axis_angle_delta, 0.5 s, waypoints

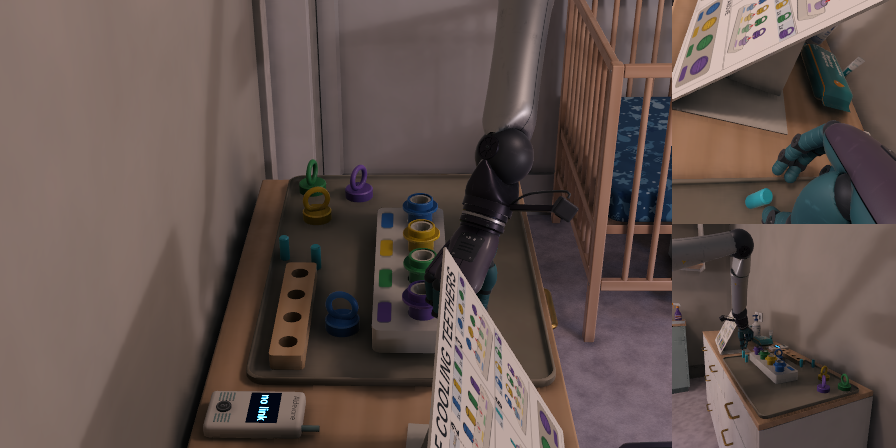R 518 290 74, 0 0 -100, 57 82 0, 30, tips 15 24 124, 23 69 126, 7 70 125, -10 40 66, -22 39 60. Base. Camera 665 1368 839, 2 -87 -48, -100 0 -4

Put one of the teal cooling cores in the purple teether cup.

position: 0.1 0.0 -2.3; rotation: 0.44 -0.82 0.36 0.1; gripper: 2.9; thumb: 0.0 0.2 0.0; index: 0.0 -0.3 0.0; middle: 0.0 -0.2 0.0; ring: 0.0 -0.1 0.0; little: 0.0 0.0 0.0
base: 0.0 0.0 0.0
